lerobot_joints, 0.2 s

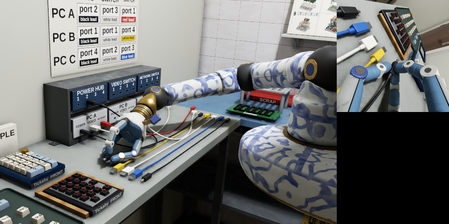R joints 45 103 78 101 -41 39 -16, 484 278 26, -11 91 -39, 83 30 46, 8, tips 0 -12 145, 11 6 141, -7 9 145. Torso joints 510. Base. Camera -35 862 383, 50 -82 -29, -84 -54 6
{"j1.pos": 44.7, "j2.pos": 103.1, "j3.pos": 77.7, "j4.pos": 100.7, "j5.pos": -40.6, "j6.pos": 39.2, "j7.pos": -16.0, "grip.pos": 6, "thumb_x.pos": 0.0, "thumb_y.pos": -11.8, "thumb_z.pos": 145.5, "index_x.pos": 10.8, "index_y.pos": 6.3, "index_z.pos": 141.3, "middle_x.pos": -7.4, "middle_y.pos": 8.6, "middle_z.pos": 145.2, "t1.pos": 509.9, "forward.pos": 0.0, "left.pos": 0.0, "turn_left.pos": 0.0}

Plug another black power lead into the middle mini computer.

{"j1.pos": 44.7, "j2.pos": 103.0, "j3.pos": 77.9, "j4.pos": 100.8, "j5.pos": -40.5, "j6.pos": 39.2, "j7.pos": -15.9, "grip.pos": 0, "thumb_x.pos": 0.0, "thumb_y.pos": -1.7, "thumb_z.pos": 140.2, "index_x.pos": 7.0, "index_y.pos": 4.4, "index_z.pos": 140.4, "middle_x.pos": 3.5, "middle_y.pos": -2.2, "middle_z.pos": 137.3, "t1.pos": 510.0, "forward.pos": 0.0, "left.pos": 0.0, "turn_left.pos": 0.0}
